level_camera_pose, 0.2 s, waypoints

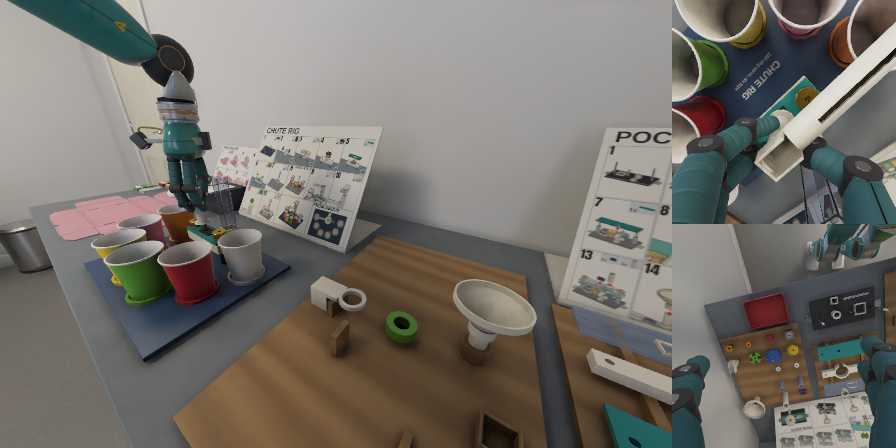R 358 -100 -208, 0 100 0, -70 0 72, 126, tips 0 -75 146, 12 74 147, -12 74 147. L -275 144 429, -1 100 -3, -13 3 99, 5, tips 0 11 145, 12 -12 147, -12 -11 146. Base. Head 46 24. Camera 271, 0 41 91, 100 0 0
R589475198500600500430500572126t500500500i500500500m500500500 L431536357499600497487503599005t500500500i500500500m500500500 B500500500 E500500

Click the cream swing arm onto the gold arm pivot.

L431537357498600496487504599000t500476487i500523488m500519491
